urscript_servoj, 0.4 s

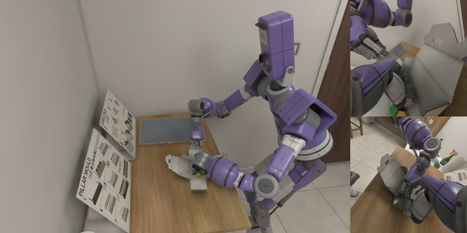R joints 59 25 -29 112 59 -98 -29, 444 -75 87, -2 -13 -99, 21 97 -13, 0, tips 18 39 105, 24 52 107, 7 45 63, -10 42 56. L joints 65 31 -53 93 84 -68 -59, 439 17 -1, -1 -14 -99, 14 98 -14, 10, tips 17 -29 106, 18 -65 108, 6 -43 74, -10 -40 66. Torso joints 407. Base. Camera 683 949 948, -10 -84 -54, -99 13 -3
servoj([1.0340, 0.4287, -0.5089, 1.9494, 1.0226, -1.7120, -0.5114]) # right
rq_move(255) # right
set_thumb([0.018, 0.039, 0.105]) # right
set_index([0.024, 0.052, 0.107]) # right
set_middle([0.007, 0.045, 0.063]) # right
set_ring([-0.010, 0.042, 0.056]) # right
servoj([1.1407, 0.5415, -0.9248, 1.6180, 1.4727, -1.1831, -1.0341]) # left
rq_move(228) # left
set_thumb([0.017, -0.029, 0.106]) # left
set_index([0.018, -0.065, 0.108]) # left
set_middle([0.006, -0.043, 0.074]) # left
set_ring([-0.010, -0.040, 0.066]) # left
set_torso([0.407])
set_base([0.000, 0.000, 0.0000])

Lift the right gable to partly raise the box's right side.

servoj([1.0885, 0.3680, -0.5490, 1.9315, 0.9999, -1.7359, -0.4599]) # right
set_thumb([0.018, 0.041, 0.104]) # right
set_index([0.022, 0.050, 0.106]) # right
set_ring([-0.011, 0.043, 0.056]) # right
servoj([1.1373, 0.5386, -0.9248, 1.6057, 1.4774, -1.1817, -1.0466]) # left
rq_move(220) # left
set_thumb([0.016, -0.025, 0.109]) # left
